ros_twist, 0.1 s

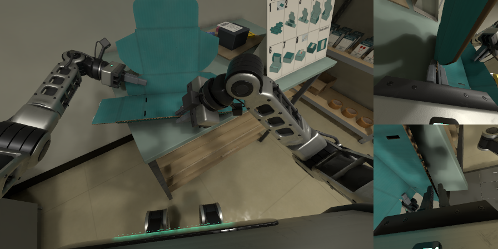R 375 -17 66, 27 55 -79, -94 -1 -33, 13. L 556 103 60, -8 -94 -34, -96 -2 29, 3. Base. Head -6 54. Camera 113 -8 388, 58 -6 -81, -10 -99 0

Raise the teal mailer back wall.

right_twist: {linear: {x: -0.014, y: -0.021, z: 0.019}, angular: {x: 0.01, y: -0.28, z: 0.04}}
right_gripper: {position: 0.014}
left_twist: {linear: {x: 0.021, y: -0.003, z: 0.012}, angular: {x: 0.01, y: 0.37, z: 0.09}}
left_gripper: {position: 0.000}
cmd_vel: {linear: {x: 0.000, y: 0.000}, angular: {z: 0.00}}
head: {pan: 0.00, tilt: 0.00}
